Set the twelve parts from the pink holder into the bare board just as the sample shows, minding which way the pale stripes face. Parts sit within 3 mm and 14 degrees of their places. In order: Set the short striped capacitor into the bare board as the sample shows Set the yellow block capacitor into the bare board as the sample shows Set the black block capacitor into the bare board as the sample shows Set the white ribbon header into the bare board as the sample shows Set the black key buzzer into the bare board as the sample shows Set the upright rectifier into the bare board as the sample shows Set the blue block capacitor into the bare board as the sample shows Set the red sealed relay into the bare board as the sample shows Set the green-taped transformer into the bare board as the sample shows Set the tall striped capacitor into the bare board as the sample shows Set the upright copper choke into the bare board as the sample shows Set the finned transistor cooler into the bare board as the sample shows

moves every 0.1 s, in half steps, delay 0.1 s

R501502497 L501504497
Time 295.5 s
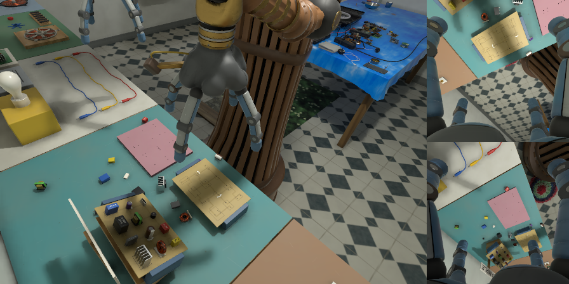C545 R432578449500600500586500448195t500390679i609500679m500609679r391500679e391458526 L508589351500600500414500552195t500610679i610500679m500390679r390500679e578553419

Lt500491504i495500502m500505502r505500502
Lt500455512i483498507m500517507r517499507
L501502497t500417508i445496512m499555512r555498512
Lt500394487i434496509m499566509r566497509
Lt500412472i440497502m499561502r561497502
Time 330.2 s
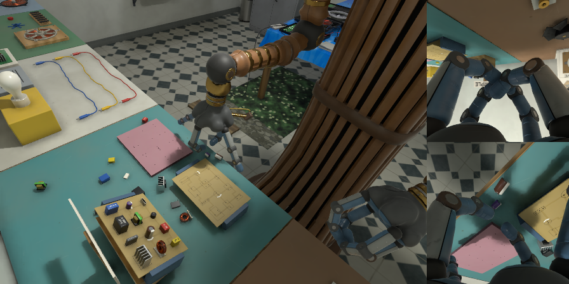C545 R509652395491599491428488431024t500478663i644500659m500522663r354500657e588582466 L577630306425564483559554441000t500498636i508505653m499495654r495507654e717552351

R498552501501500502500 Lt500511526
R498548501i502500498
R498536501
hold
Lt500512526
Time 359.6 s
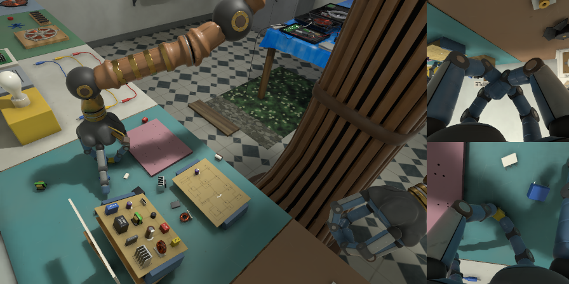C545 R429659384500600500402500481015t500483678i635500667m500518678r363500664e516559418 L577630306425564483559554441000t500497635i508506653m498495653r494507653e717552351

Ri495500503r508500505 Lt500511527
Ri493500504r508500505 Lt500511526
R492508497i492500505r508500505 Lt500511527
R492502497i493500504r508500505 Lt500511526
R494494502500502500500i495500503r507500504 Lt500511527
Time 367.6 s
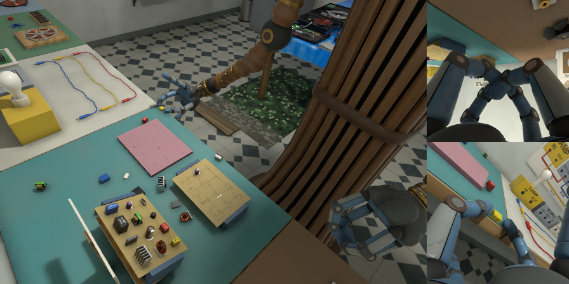C545 R462661460426499433433500574033t500474679i645500659m500526678r356500660e559582462 L578630306425564483559554441000t500497635i508506652m498494653r494507653e717552351

Lt500511526
Lt500511527
Rt500505500i501500498m500496500r498500498 Lt500511526
Lt500511527
Rt500505500m500496500
Rt500505500m500495500
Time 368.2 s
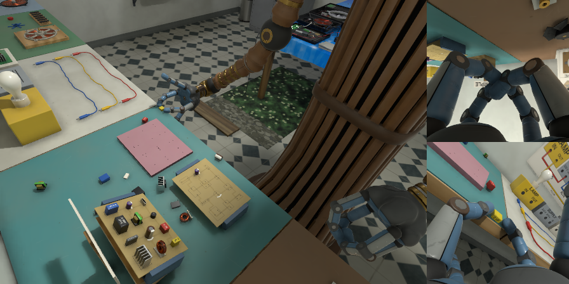C545 R462662460426500432432500574025t500478679i641500662m500523679r357500660e559582462 L577630306425564483559554441000t500497635i508506652m498494653r494507653e717552351

Rt500505500
Rt500505500m500495500
Rt500505500m500495500
Rt500502498m500496497 Lt500512527
Rt500505496i502500498m500491494r501500500
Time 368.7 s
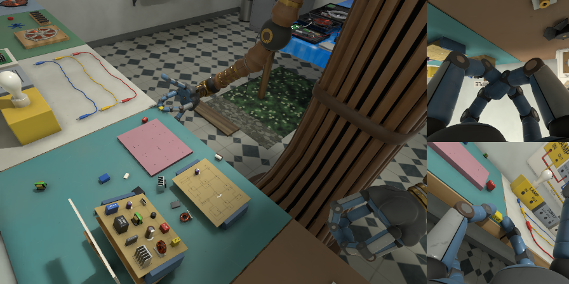C545 R462662460426500432432500574017t500483680i640500662m500520680r357500660e559582462 L577630306425564483559554441000t500496636i508506652m498494653r494507653e717552351

Rt500503497i499500501m500494496r504500503
Ri498500502m500496498r504500503
Ri499500501r501500501
Ri498500501r499500499 Lt500512527
hold
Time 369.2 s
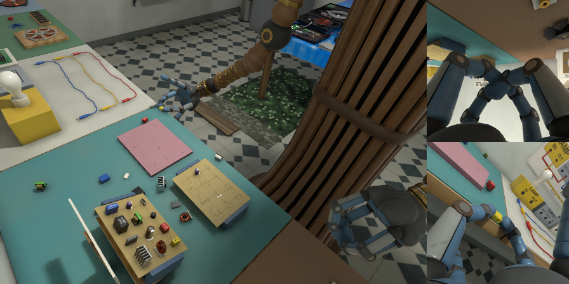C545 R462662460426500432432500574016t500483679i638500665m500519678r365500667e559582462 L577630306425564483559554441000t500497635i508506652m498494653r494507653e717552351

hold
R497502503i496500503r502500502 Lt500511526
R498494505501500497500i494500504r504500503 Lt500511527
R499486503505500496500 Lt500511526
R499478498508500493500t500504498m500494497r501500500 Lt500511527
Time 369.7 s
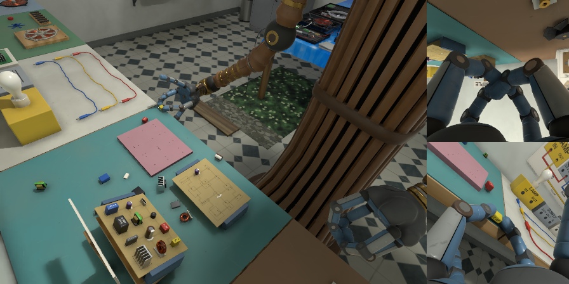C545 R462660460426502432432500574016t500483679i632500669m500519678r367500668e563583462 L577630306425564483559554441000t500497635i508506652m498494653r494507653e717552351

R501476491509500490500t500505498i495500503m500493497r502500501 Lt500511526
R500478485515500483500t500506497i493500504m500492496r505500503 Lt500511527
R501478480520502475500t500507496i493500504m500490495r508500505
R502476478525502471500t500508496i493500504m500489494r508500505 Lt500512527
R502476478527500470500t500507496i494500503r507500504
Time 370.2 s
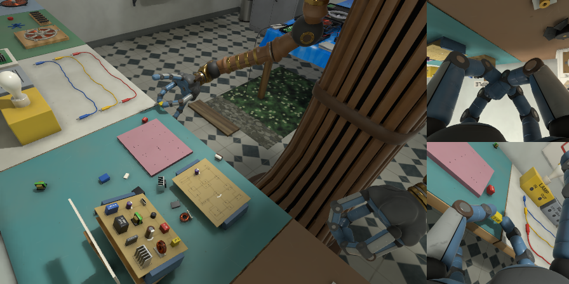C545 R463653457429525434432501574015t500484678i623500673m500518678r374500672e589581473 L577630306425564483559554441000t500497635i508506652m498494653r494507653e717552351

R501476476528498472500i495500502
R500478478528498472500r503500502
R500480478527498475500t500506497i497500501m499490495r503500501
R499482477527498476500t500507496
R500484472529496476500t500505498m500493497r501500500
